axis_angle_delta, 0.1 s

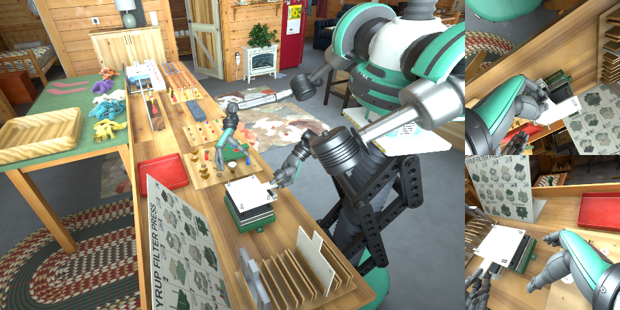R 474 -143 114, -41 61 -68, 91 33 -25, 96, tips 15 -12 123, 21 106 124, 4 106 125, -13 107 122, -28 104 102. L 346 -7 93, 91 40 -8, 8 1 100, 0, tips 15 -41 124, 24 -53 125, 6 -53 125, -11 -43 56, -22 -42 51. Base. Camera 528 661 719, -5 -81 -58, -99 10 -5

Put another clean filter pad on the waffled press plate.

right position: 0.0 0.0 0.0; thumb: 0.0 0.0 0.0
left position: 0.0 0.0 -1.1; rotation: 0.24 0.56 -0.80 0.7; thumb: 0.8 -4.7 -3.4; index: -0.8 2.7 -1.6; middle: -0.2 2.4 -1.6; ring: 0.0 0.0 0.0; little: 0.1 0.1 0.1
base: 0.0 0.0 0.0
